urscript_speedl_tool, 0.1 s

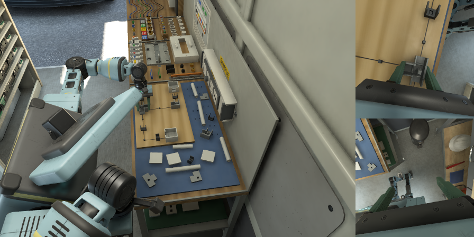R -124 670 265, 0 100 0, 14 0 -99, 110. L -176 973 1013, 5 95 -30, -99 0 -15, 47. Base. Camera 1009, 0 72 69, 100 -1 0

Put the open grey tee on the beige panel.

speedl(in_tool([0.000, 0.000, 0.000, 0.00, 0.00, 0.00]), a=5) # right
rq_move(0) # right
speedl(in_tool([0.007, 0.000, -0.024, 0.00, 0.00, 0.00]), a=5) # left
rq_move(122) # left
set_base([0.000, 0.000, 0.00])
